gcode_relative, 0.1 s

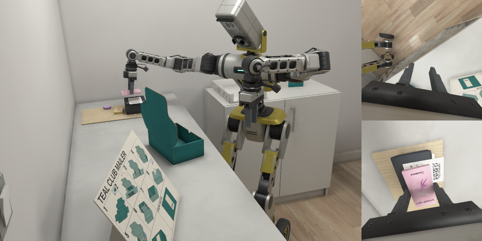R 135 -700 940, 11 -7 -99, 67 75 2, 57. L 528 194 1037, 0 0 -100, 100 -6 0, 40. Base. Camera 1691 635 1534, -78 -50 -37, -52 85 -5

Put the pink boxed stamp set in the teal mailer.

T1 G91 G1 X17.0 Y24.3 Z-0.8 A-0.1 B0.0 C1.0 S49.3
